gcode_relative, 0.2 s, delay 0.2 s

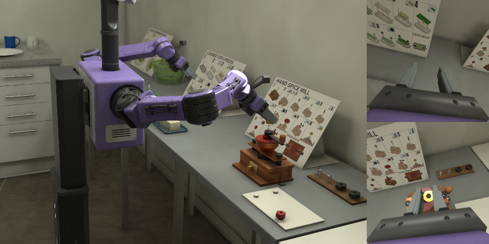R 577 -253 230, 75 0 -66, 1 -100 0, 26. L 534 413 238, 73 10 -67, 14 -99 0, 52. Base. Camera -345 -1723 784, 35 88 -32, 93 -36 3

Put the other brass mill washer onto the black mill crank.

T1 G91 G1 X1.1 Y2.1 Z-7.2 A-0.1 B-0.1 C0.3 S0.4
